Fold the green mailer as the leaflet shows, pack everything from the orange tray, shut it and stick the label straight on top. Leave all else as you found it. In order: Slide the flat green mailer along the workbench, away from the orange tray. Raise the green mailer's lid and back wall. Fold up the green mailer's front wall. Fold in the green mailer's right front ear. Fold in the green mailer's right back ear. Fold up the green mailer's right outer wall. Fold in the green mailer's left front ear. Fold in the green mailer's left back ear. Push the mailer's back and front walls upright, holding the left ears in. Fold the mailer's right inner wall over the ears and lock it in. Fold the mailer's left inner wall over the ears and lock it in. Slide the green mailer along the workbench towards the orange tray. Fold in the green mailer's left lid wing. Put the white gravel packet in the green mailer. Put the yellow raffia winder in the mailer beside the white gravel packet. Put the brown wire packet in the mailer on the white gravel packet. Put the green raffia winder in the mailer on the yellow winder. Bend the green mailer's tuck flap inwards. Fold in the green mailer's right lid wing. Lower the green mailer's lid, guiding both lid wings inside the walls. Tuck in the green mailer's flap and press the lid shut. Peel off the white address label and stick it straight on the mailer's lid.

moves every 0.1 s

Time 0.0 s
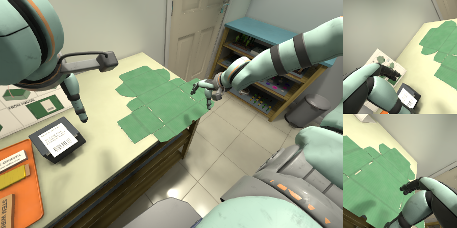C550 R538599355500600500443500583081t513490603i518589604m503590605e594504303 L457557304500600500557500418081t513510603i518411604m503410605e407505244 E466544

R500498498 L500499498
E510500
E535499
E568499
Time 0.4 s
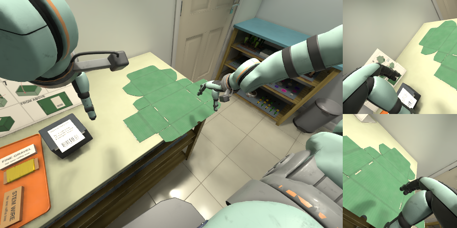C550 R549599351500600500451500587081t513490603i518589604m503590605e599503296 L463557307500600500550500413081t513510603i518411604m503410605e408505252 E470544

E597498
L499498499 E614498
E614498
E595498
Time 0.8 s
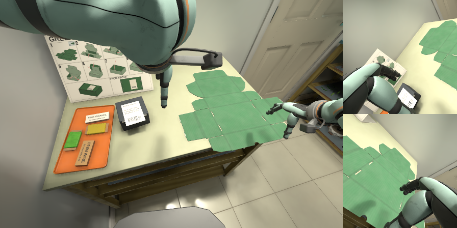C551 R598599317500600500495500600081t513490603i518589604m503590605e618503244 L502557316500600500505500400081t513510603i518411604m503410605e428505292 E498543

E562499
hold
hold
hold
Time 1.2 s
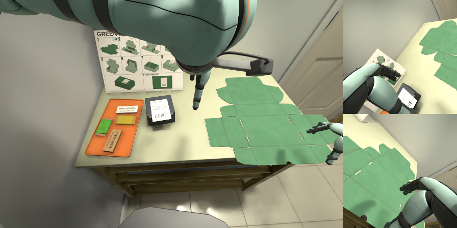C550 R610599301500600500511500599081t513490603i518589604m503590605e619504226 L515557315500600500489500401081t513510603i518411604m503410605e438505303 E507543

hold
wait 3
B500497501
B499491502
B497483503
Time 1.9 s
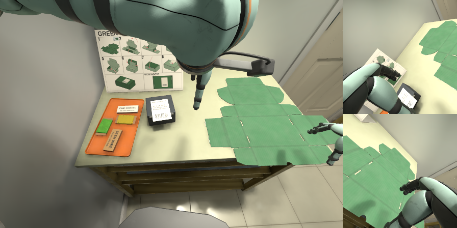C550 R611599300500600500511500599081t513490603i518589604m503590605e621504225 L515557315500600500489500401081t513510603i518411604m503410605e440505303 E507543

B496475504
B495468505
B494461506
B493455508
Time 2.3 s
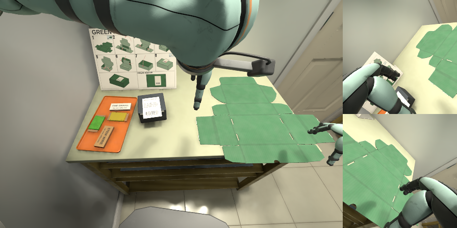C550 R611599300500600500511500599081t513490603i518589604m503590605e620503225 L515557315500600500489500401081t513510603i518411604m503410605e439505303 E507543

B493450509
B492445509
B491440510
B491436511
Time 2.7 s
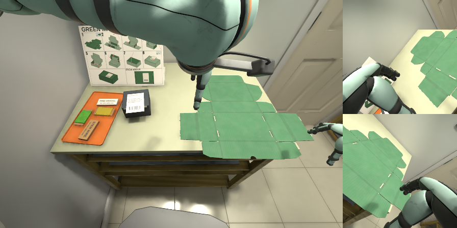C550 R611599300500600500511500599081t513490603i518589604m503590605e620504225 L515557315500600500489500401081t513510603i518411604m503410605e439505303 E507543

B491434512
B490433512
B490431511
B490431511
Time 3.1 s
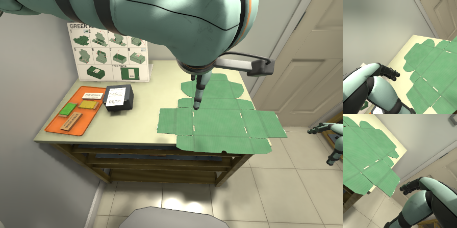C550 R611599301500600500511500599081t513490603i518589604m503590605e623504225 L515557315500600500489500401081t513510603i518411604m503410605e442505302 E507543

B490433512
B490435512
B491437511
B491440510
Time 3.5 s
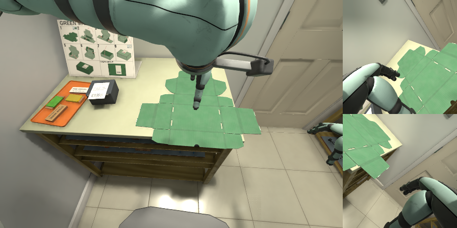C550 R610599301500600500511500599081t513490603i518589604m503590605e618504226 L515557315500600500489500401081t513510603i518411604m503410605e438505303 E507543

B492444509
B493449509
B493455508
B494462506
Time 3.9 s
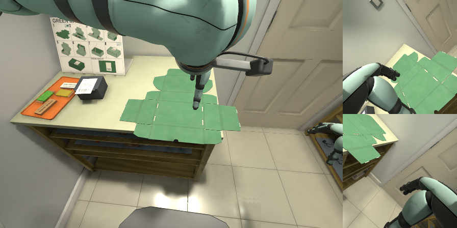C550 R610599301500600500511500599081t513490603i518589604m503590605e620503226 L515557316500600500489500401081t513510603i518411604m503410605e439505303 E507543

B495468505
B497475505
B498482503
B498490502
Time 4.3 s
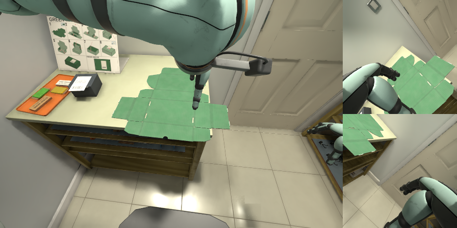C550 R610599301500600500511500599081t513490603i518589604m503590605e618503226 L515557316500600500489500401081t513510603i518411604m503410605e437505304 E507543

hold
hold
hold
hold
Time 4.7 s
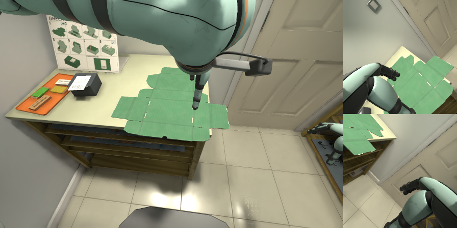C550 R610599301500600500511500599081t513490603i518589604m503590605e619503226 L515557315500600500489500401081t513510603i518411604m503410605e439505303 E507543

hold
hold
hold
hold
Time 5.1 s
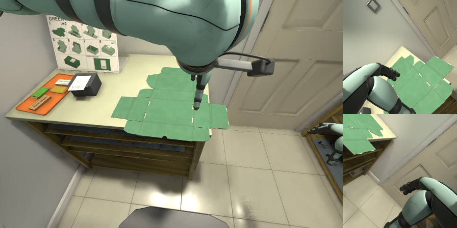C550 R610599301500600500511500599081t513490603i518589604m503590605e619504226 L515557315500600500489500401081t513510603i518411604m503410605e438505303 E507543

hold
hold
hold
L504499499500501498500
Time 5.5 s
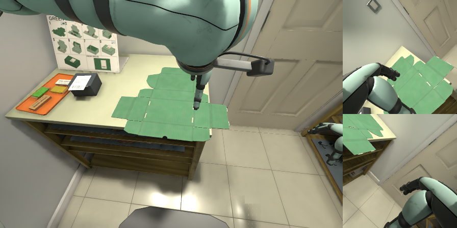C550 R611599301500600500511500599081t513490603i518589604m503590605e619504226 L515557315500600500489500401081t513510603i518411604m503410605e439505303 E507543

L510499500499504496500
L518499502499506492500e504521512
L525499504498508488500e504532517
L530498506498509484500e504541519
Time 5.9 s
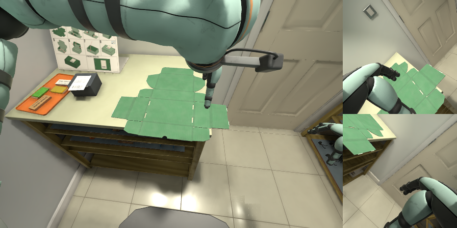C550 R610599301500600500511500599081t513490603i518589604m503590605e619504226 L522557316508600498482500402081t513510603i518411604m503410605e440513308 E507543

L532494510498509479500e502551519
L530490517497507476500e501562518
L524487528498503473500e500571514
L513488541498498471500e499576507
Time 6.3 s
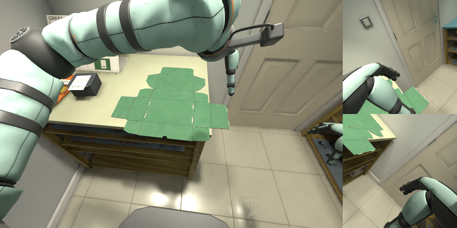C550 R610599300500600500511500599081t513490603i518589604m503590605e619503226 L538553325543590491471504404081t513510603i518411604m503410605e441538315 E507543

L498493554498492470500e496581499
L479503568498486472500e495584490
L458519578498480475500e494584480
L438538580497474480500e493580471
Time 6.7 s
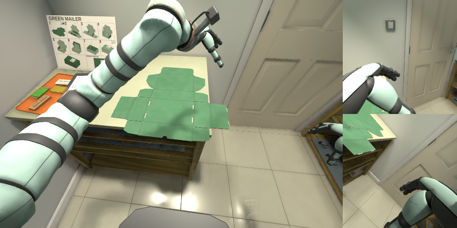C550 R610599300500600500511500599081t513490603i518589604m503590605e619503225 L531554354576564500493508401081t513510603i518411604m503410605e439573311 E507543

L422558575496471486500e493573464
L411576563494469493500e494566459
L406587545493470498500e495556456
L408589526492473502500e496546456
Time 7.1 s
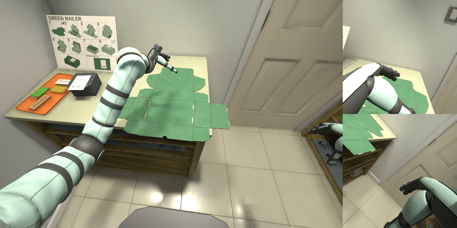C550 R611599300500600500511500599081t513490603i518589604m503590605e619503225 L500580380579555526531499405081t513510603i518411604m503410605e436601294 E507543

L416584510491476504500e498536460
L429573499492481505500e499527466
L446556493493486505500e500519474
L465535493495491504500e500511484
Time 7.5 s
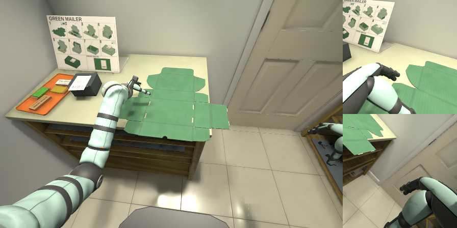C550 R611599301500600500511500599081t513490603i518589604m503590605e619504226 L463618384564564542561490421081t513510603i518411604m503410605e435614279 E507543

L484516496498495502500
hold
L499499499
hold
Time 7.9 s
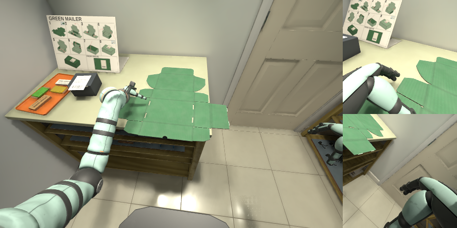C550 R611599301500600500511500599081t513490603i518589604m503590605e619503226 L459623384561566543564490424081t513510603i518411604m503410605e435616277 E507543

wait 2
L499498499
L499497498
hold
L499498499
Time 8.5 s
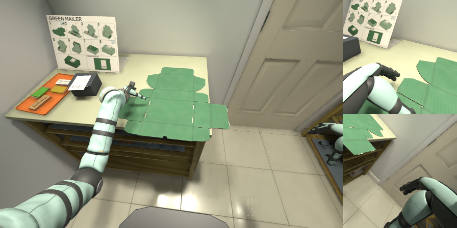C550 R611599301500600500511500599081t513490603i518589604m503590605e619504226 L458622383561566543564490424081t513510603i518411604m503410605e435616277 E507543

hold
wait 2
R500498500501500500500
R501499504502501501500
R503499508504503502500
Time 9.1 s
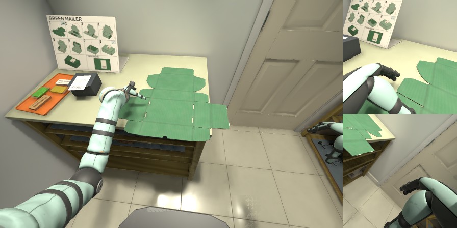C550 R611599302499600502512498599081t513490603i518589604m503590605e620505225 L458622383561566543564490424081t513510603i518411604m503410605e435616277 E507543

R505500513506504503500
R506501518508505504500
R506502522510506505500
R506503526511508507500
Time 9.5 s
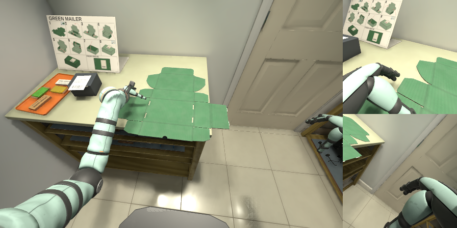C550 R614601312492599515521487597081t513490603i518589604m503590605e628516224 L458622383561566543564490424081t513510603i518411604m503410605e435616277 E507543

R505505529511510508500
R503508532512511509500e520562503
R500510536512512510500e515568508
R495513539512512512500e508571514
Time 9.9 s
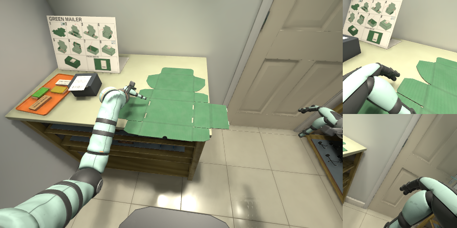C550 R614605328481592533541476588081t513490603i518589604m503590605e636542225 L458622383561566543564490424081t513510603i518411604m503410605e435615277 E507543

R490516540511513513500
R482518541509514514500
R473519542508513515500
R465520541507512514500
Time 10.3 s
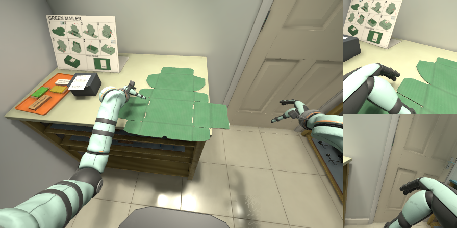C550 R605614347470582549562478575081t513490603i518589604m503590605e632573236 L458622383561566543564490424081t513510603i518411604m503410605e435616277 E507543

R457519539505512514500
R448517537503510515500
R441514534501509514500e448547539
R437511529500507512500e444540536
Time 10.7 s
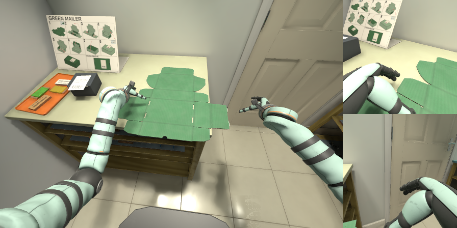C550 R582622363461573556576491564081t513490603i518589604m503590605e614597253 L458622383561566543564490424081t513510603i518411604m503410605e435616276 E507543

R434507524500506511500
R436503519499505510500
R440500514498503509500
R446498509498502507500
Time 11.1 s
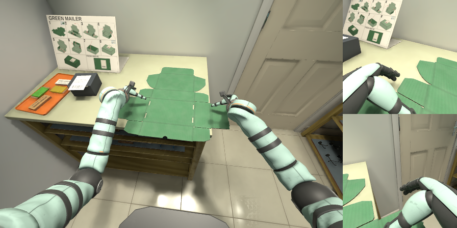C550 R557624370454568557580503560081t513490603i518589604m503590605e591607265 L459622383561566543564490424081t513510603i518411604m503410605e435616276 E507543

R455496505499501505500
R464496503499501504500
R475496501499500503500
R487497499
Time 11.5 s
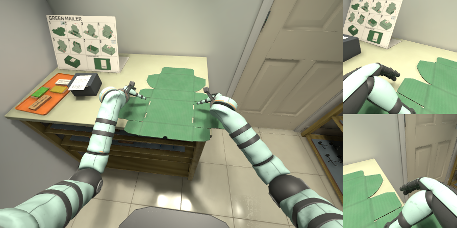C550 R540622372451566556580510559081t513490603i518589604m503590605e579609270 L459622383561566543564490424081t513510603i518411604m503410605e435616276 E507543

hold
hold
hold
hold
R500498499
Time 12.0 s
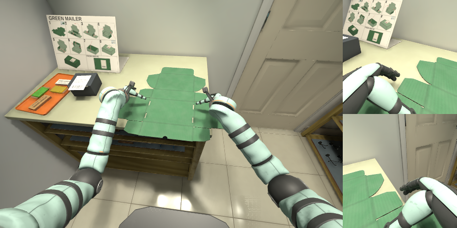C550 R540622372451566556580510559081t513490603i518589604m503590605e578609270 L459622383561566543564490424081t513510603i518411604m503410605e435616276 E507543

R500497498
hold
R501498499
hold
hold
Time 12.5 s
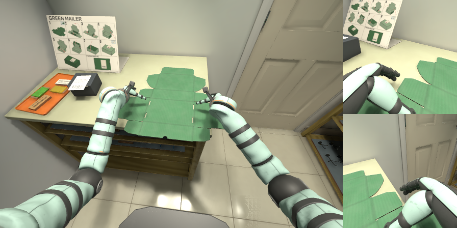C550 R540622372451566556580510559081t513490603i518589604m503590605e578609270 L459622383561566543564490424081t513510603i518411604m503410605e435616276 E507543

R499507498 L501507498
R498515498500501500500 L501515498500500501500
R499514498 L501514498
R500508499 L501508499
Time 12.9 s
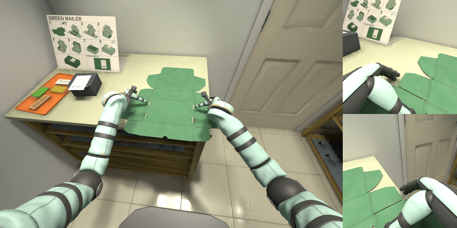C550 R540628372451567556581510558081t513490603i518589604m503590605e577610269 L459628383561567543564490424081t513510603i518411604m503410605e435617275 E507543

R501503499 L501503499
hold
R500499499 L500500499
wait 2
Lm498500500
